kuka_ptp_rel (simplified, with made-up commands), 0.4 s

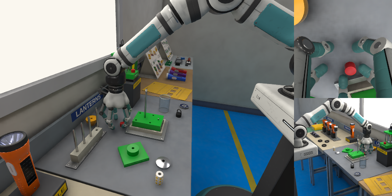R joints 2 56 76 0 49 168, 705 -22 21, 0 0 -100, -99 -17 0, 59, tips 0 -38 147, 36 -12 146, 22 31 147, -22 31 147, -36 -11 147. Torso joints 657. Camera 492 548 428, 13 -89 -43, -98 -17 5

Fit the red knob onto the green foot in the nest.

PTP_REL {A1 0.04, A2 0.05, A3 -0.02, A4 0.00, A5 -0.03, A6 -0.04}
GRIP(55.7)
SET_middle({middle_x -1.0, middle_y -3.1, middle_z 1.1})
SET_ring({ring_x 2.1, ring_y -2.5, ring_z 1.3})
